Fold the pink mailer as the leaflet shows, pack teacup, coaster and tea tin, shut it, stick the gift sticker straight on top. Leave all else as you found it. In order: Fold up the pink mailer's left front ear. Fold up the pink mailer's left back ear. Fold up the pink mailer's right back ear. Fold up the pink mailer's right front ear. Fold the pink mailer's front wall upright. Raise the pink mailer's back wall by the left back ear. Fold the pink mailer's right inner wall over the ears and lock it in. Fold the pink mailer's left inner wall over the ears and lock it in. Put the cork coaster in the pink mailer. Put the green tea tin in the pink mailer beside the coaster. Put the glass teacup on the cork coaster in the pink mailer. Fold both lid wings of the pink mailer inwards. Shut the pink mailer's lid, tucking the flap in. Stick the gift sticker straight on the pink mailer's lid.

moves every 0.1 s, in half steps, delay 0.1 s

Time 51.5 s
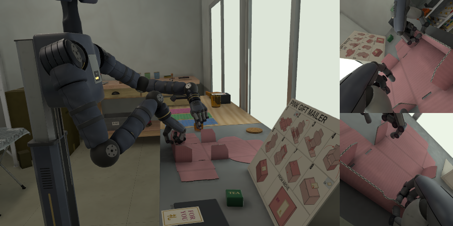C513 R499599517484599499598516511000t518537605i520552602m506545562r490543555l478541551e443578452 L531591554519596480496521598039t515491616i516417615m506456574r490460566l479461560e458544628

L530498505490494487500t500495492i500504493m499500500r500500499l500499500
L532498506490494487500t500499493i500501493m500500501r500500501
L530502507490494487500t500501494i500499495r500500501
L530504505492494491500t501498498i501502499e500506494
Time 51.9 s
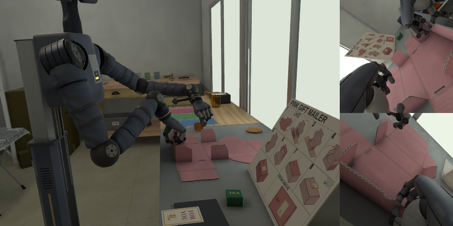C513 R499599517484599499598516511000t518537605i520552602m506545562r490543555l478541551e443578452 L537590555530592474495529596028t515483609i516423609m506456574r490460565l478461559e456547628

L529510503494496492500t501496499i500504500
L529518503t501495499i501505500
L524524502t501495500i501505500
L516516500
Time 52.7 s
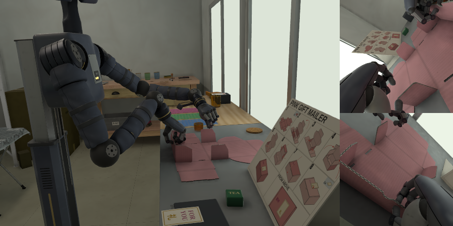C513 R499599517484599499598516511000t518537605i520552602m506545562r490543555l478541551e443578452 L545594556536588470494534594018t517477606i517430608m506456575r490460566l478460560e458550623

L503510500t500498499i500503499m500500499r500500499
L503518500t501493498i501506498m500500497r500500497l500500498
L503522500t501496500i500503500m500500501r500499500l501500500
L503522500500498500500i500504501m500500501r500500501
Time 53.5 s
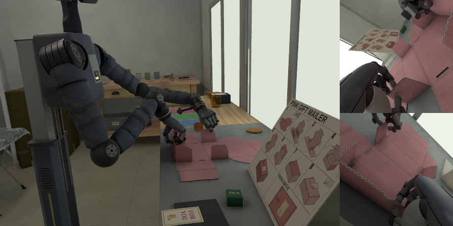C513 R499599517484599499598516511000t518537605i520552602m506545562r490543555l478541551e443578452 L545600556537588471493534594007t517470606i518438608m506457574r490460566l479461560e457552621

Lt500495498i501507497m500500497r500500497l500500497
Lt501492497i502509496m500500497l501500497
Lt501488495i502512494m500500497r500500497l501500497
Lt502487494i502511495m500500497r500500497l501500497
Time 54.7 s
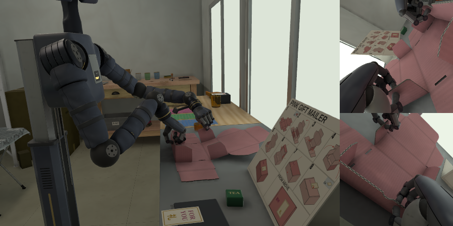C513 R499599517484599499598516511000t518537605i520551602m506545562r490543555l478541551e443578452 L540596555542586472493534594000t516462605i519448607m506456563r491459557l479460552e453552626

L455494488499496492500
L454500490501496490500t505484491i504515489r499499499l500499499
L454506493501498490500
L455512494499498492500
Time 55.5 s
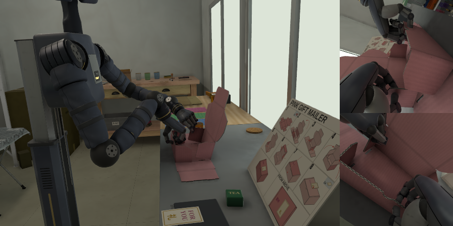C513 R499599517484599499598516511000t518537605i520552602m506545562r490543555l478541551e443578452 L522598553556579475494534594000t514462606i519448608m506455563r490457556l478459551e437552636

L479522498500498497500
hold
hold
L503502500500500500500t508484490
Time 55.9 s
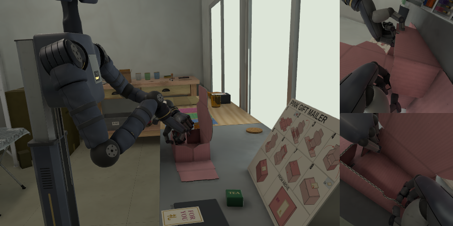C513 R499599517484599499598516511000t518537605i520552602m506545562r490543555l478541551e443578452 L519601552559577476493534594000t514461606i519448608m506455563r490457556l478459551e433553637

hold
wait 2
Lt507486492i503513490
Lt503494497i501506496
Lt500501500i500499500
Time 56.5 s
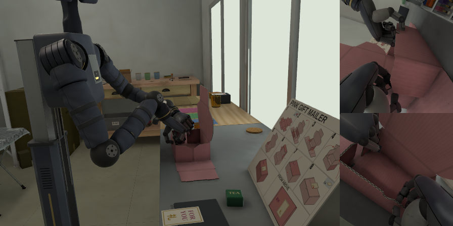C513 R499599517484599499598516511000t518537605i520552602m506545562r490543555l478541551e443578452 L520601552559577477493534594000t514461605i519448608m506455563r490457556l478459551e433553637

Lt500502500i500498500
Lt500504500i499497500
Lt500505501i499496500
Lt502506501i499492500m500501505r500502504l500500502
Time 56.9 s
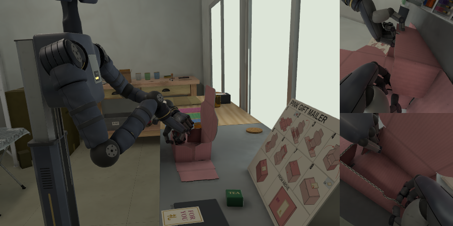C513 R499599517484599499598516511000t518537605i520552602m506545562r490543555l478541551e443578452 L519601552559577476493534594000t513464605i519445608m506455562r490457556l478459551e433553637

Lt503504501i499493500l500501503
Lt503502500m500501511r500502507l501502506
Lm500500509r500500504l500501503
L506506502t501502500i500497500m500499509r500500504
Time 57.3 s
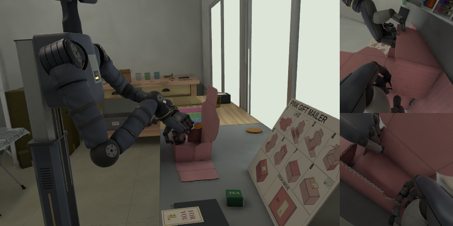C513 R499599517484599499598516511000t518537605i520552602m506545562r490543555l478541551e443578452 L519600552559577476493534594007t516469606i518437608m507456569r490459562l478460555e433553637

L509496505499502507500t501503500m499499508l500500502
L511482509496504515500i500498499m499500507r500500502
L514470512494506516500t500504500i499497499r500500502
L514466512496506517500l501500502
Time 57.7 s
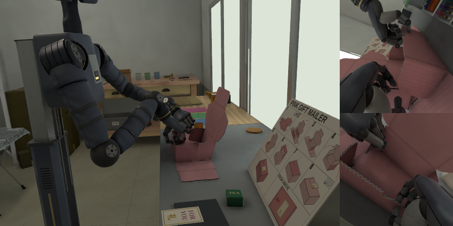C513 R499599517484599499598516511000t518537605i520552602m506545562r490543555l478541551e443578452 L519597553553580473493536593012t517472606i518434608m506456579r490459565l478460558e434552638

L518466510493506520500t499504500i499497500m500500497r500501501
L522470508492506525500m500501495
L526474503492506528500i500499500m500500497
L528478500491504529500m500500498l500501500
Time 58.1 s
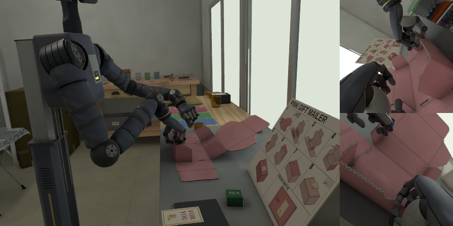C513 R499599517484599499598516511000t518537605i520552602m506545562r490543555l478541551e443578452 L523589555536587466491539591018t517476606i517430608m506456575r490460566l479460559e441548637

L531480500489504532500
L533482499490504533500
L533482499490504533500
L531484500490504533500
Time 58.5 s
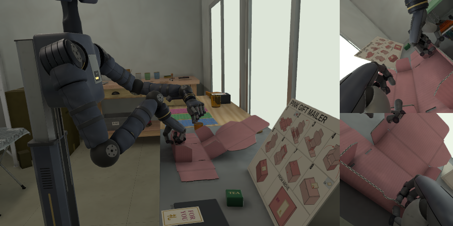C513 R499599517484599499598516511000t518537605i520552602m506545562r490543555l478541551e443578452 L528585555515590459484543589018t517476606i517430608m506456575r490460566l479461559e449548633

L531484500490504533500
L528486500490504533500
L520492507490502533500e539486473
L511500515490502533500
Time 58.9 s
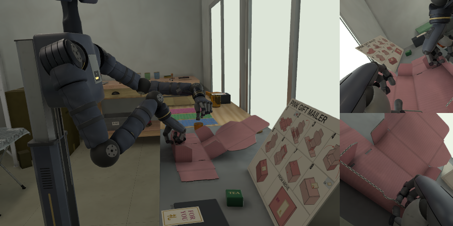C513 R499599517484599499598516511000t518537605i520552602m506545562r490543555l478541551e443578452 L532581555491587451475546585018t517476606i517430608m506456575r490460566l479461559e459546625

L502508523490500533500
L494516526493498533500
L488518529494498535500
L487520531494498535500
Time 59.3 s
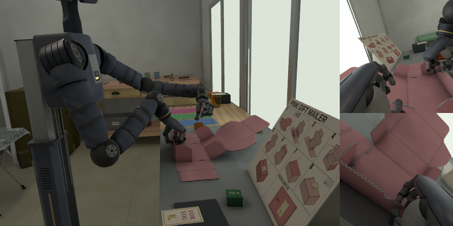C513 R499599517484599499598516511000t518537605i520552602m506545562r490543555l478541551e443578452 L531583560470578445463544582018t517476606i517430608m506456575r490460566l479461559e464545621

L492514522496498523500
L498508509498500509500
hold
hold
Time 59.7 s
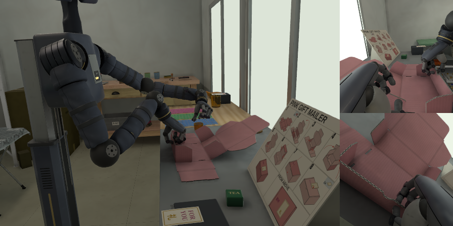C513 R499599517484599499598516511000t518537605i520552602m506545562r490543555l478541551e443578452 L528585563460571442457541580018t517476606i517430608m506456575r490460566l479461559e464546620

hold
hold
L506502500
L508504499
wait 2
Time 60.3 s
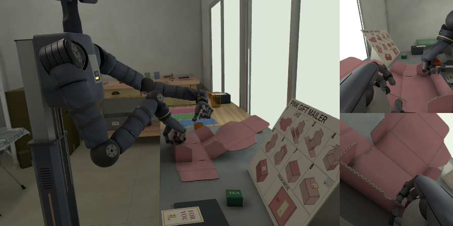C513 R499599517484599499598516511000t518537605i520552602m506545562r490543555l478541551e443578452 L529585563460571443457541581018t517476606i517430608m506456575r490460566l479461559e465546619

hold
Lt507497502i500497501m500500502
Lt530482503i499479509m500498519r500503508l500500502
Lt546463494i502453506m498464548r498485541l499498520
Lt541447479i504441492m498411537r493437552l490470543
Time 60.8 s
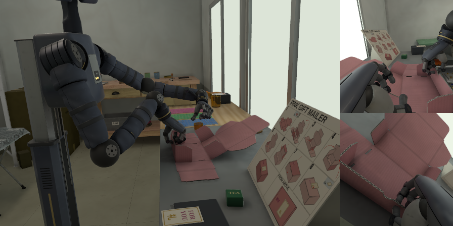C513 R499599517484599499598516511000t518537605i520552602m506545562r490543555l478541551e443578452 L529585563460572443457541581015t537466610i516416615m506456588r490462572l478462561e465545619

Lt516443468i508456485m499396501r493403525l482432533
Lt493455471i508475484m501430478r495419493l482421502
Lt490475482i506490491m501478487l487448483
Lt490490495i503495495m501494494r500489491l499481486
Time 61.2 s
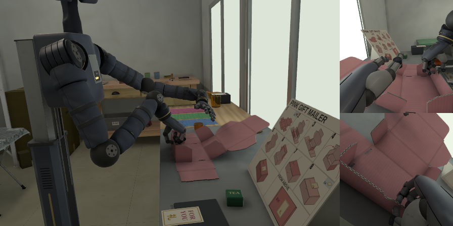C513 R499599517484599499598516511000t518537605i520552602m506545562r490543555l478541551e443578452 L529585563460572443457541581032t564402576i525360600m504350605r483367608l460387595e465545619

L503504500t494496499r500493493l501496495
L498520496499500507500t495499501l501498497
L492542491500500516500r500496497
L489554488499500520500r500498499l500499499
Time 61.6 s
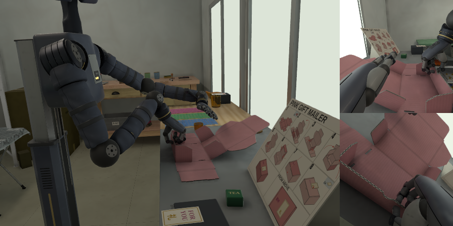C513 R499599517484599499598516511000t518537605i520552602m506545562r490543555l478541551e443578452 L528588563458570442456539580028t556396574i527356597m505350606r483357599l460378585e465546618

L489556488499500520500r500498499
L486548491500500516500
L481534495
L479522498502500494500r500499498
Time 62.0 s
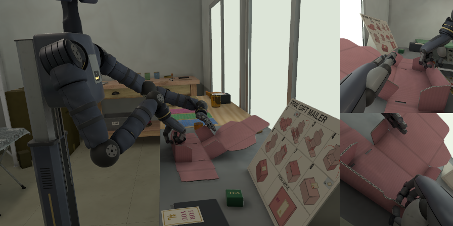C513 R499599517484599499598516511000t518537605i520552602m506545562r490543555l478541551e443578452 L524598560449563442451534580028t555396574i527356597m505350606r482355598l460377585e467550611

L480512499501500483500e466508540
L474512499502500479500r500501500
L469514497502500476500r499500500
L467518496502502476500r499501501
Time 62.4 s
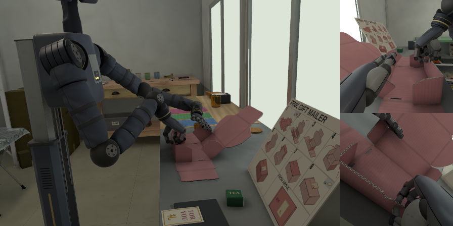C513 R499599517484599499598516511000t518537605i520552602m506545562r490543555l478541551e443578452 L519600560459571442456540580028t555396574i527356597m505350606r483354597l460377585e460552618

L467522496503502474500r498500500
L468524494503500474500r498501500
L468528494502500476500r498500499l500502503
L470532495502502476500r498501499
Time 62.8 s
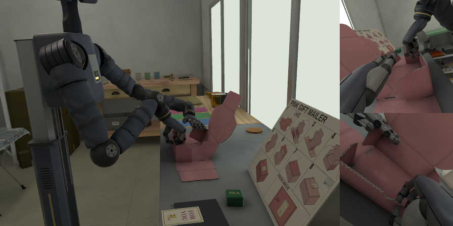C513 R499599517484599499598516511000t518537605i520552602m506545562r490543555l478541551e443578452 L513603559476579443466548581028t555396574i527356597m505350606r483355598l460375582e449554626

L473538495502502476500r498500498
L475542495504500477500r498500497l501505506
L477544496505500478500r499499496
L486536498504502485500r499498495l500507508
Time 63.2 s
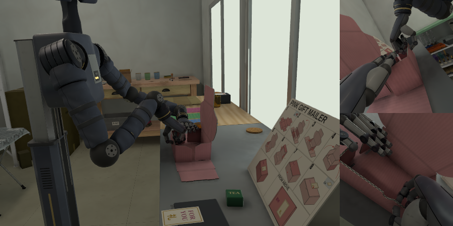C513 R499599517484599499598516511000t518537605i520552602m506545562r490543555l478541551e443578452 L508608558495583444477553581028t555396574i527356597m505350606r481356598l461374581e440558629

L496524499t502500500r501500500l498506507
Lr501500501l500506507
Lt502501502r501500502l500506507
Rt502515493i502491498 Lt501502502
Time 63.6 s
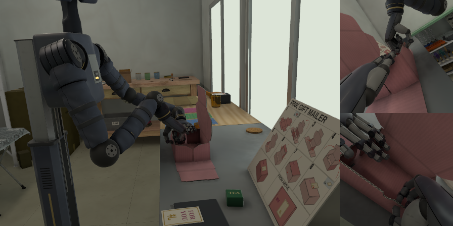C513 R499599517484599499598516511000t518537605i520552602m506545562r490543555l478541551e443578452 L508609558500583444481555581027t555395573i527356597m505350606r482355596l460375582e437559629

R500514497t501507497i501496499 Lt502502503
R501504498t500499500i500499500 Lt502503503r500501501l500507508
R501496498t500498500i500501500 Lt501502503
R501490498t500501500i500500499e514494493
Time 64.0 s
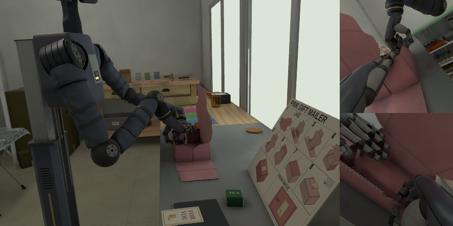C513 R499599517483599499598517510000t518536605i520552603m506545562r490543555l478541551e443578452 L508609558499583444481555581028t556396573i527356597m505350606r482355597l460375582e437559629

R501480498500498500500t500500499i500501499e517490489 Lt502503503l500507509
R502474494500494497500t500499500e515492489 Lt501503503l501508509
R506462490501484493500t499494498i498510502m500499503r500498502l500499502 Le504496501
R510450482503474490500t499495500i498506503m500500504r500499504l500499503 Lt500502503l501509510
